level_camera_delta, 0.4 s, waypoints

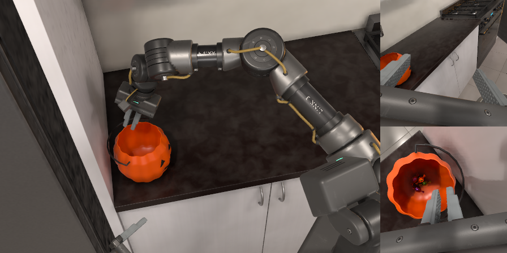R -233 963 822, -38 92 -8, -90 -34 26, 12. L -123 889 416, 57 29 77, 64 42 -64, 110. Camera 1160, -5 77 64, 100 7 0

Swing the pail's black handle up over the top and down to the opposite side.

R452526525491497516500 L499501501500500500500
